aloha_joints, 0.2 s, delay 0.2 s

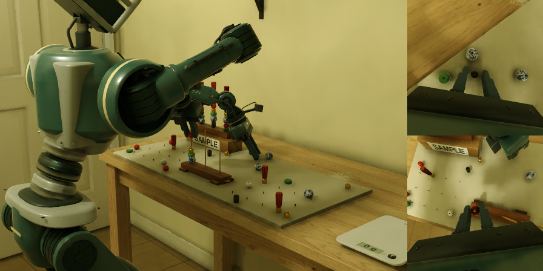R joints 112 6 -114 111 -110 58 89, 423 72 135, 46 21 -86, 43 -90 1, 20. L joints 84 10 -106 51 -77 44 -13, 653 11 35, 32 -38 -87, -77 -64 0, 31. Torso joints 325. Base. Camera -619 -1265 590, 61 75 -26, 77 -63 -1
[1.463, 0.172, -1.851, 0.884, -1.342, 0.760, -0.235, 0.28, 1.950, 0.098, -1.994, 1.934, -1.920, 1.012, 1.547, 0.18, 0.325, 0.000, 0.000, 0.000]

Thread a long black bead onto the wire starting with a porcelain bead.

[1.448, 0.166, -1.851, 0.871, -1.344, 0.750, -0.243, 0.28, 1.879, 0.076, -2.041, 1.919, -2.019, 0.998, 1.600, 0.14, 0.325, 0.000, 0.000, 0.000]
